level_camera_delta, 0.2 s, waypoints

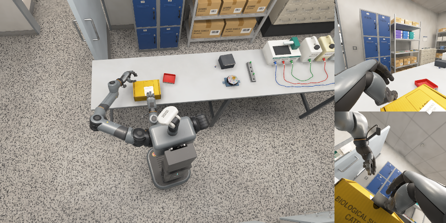R -95 1616 801, -9 50 86, -7 -87 50, 14, tips 16 31 124, 25 62 125, 6 62 125, -13 40 67. L -215 1569 933, 67 72 20, -7 32 -94, 27, tips 17 -25 124, 25 -68 124, 6 -68 124, -13 -40 67. Base. Camera 2639, 3 93 38, 100 -3 0

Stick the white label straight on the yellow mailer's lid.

R500500500500500500489t500506500i499494500m500495500r500500500 L510513490499500500499t500500500i500500500m500500500r500500500
